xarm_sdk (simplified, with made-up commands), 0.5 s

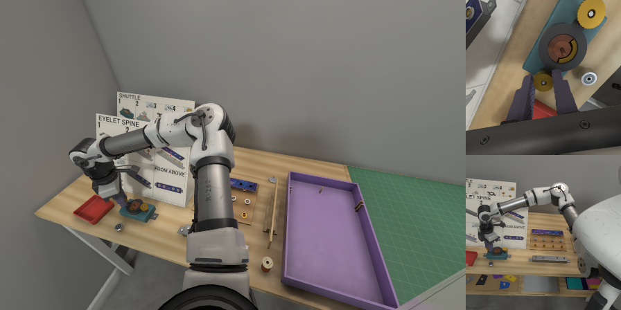R 725 222 62, 1 0 -100, -99 -15 -1, 24. Base. Camera 250 -28 592, 71 -25 -65, -33 -94 0
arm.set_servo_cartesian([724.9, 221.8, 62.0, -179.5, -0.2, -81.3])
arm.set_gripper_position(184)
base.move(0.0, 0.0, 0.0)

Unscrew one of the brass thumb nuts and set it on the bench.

arm.set_servo_cartesian([724.0, 221.3, 61.0, -179.9, -0.6, -19.6])
arm.set_gripper_position(2)
base.move(0.0, -0.1, 0.0)
